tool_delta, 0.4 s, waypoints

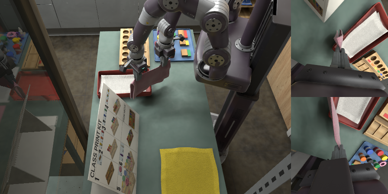R 92 951 899, 0 100 0, -60 0 80, 4. L -39 951 805, 1 100 1, -60 0 80, 4. Base. Camera 1120, 0 81 58, 100 0 0

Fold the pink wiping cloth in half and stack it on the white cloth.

R502504502500500500496 L502504502501499499496
